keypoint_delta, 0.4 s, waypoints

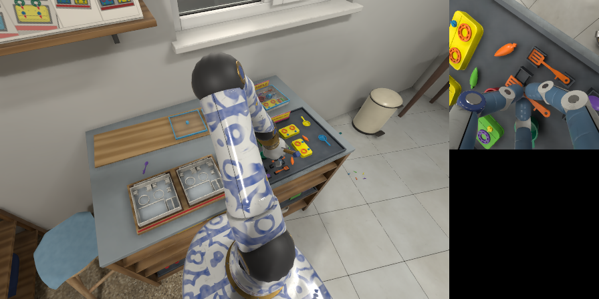R 225 721 510, 39 90 19, -80 44 -42, 5, tips 0 -10 146, 10 5 146, -10 5 146. Base. Camera 782, 0 79 61, 100 0 0

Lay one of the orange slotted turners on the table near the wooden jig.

R404476508497502497505497502t500500500i497500499m503499499 B500500500
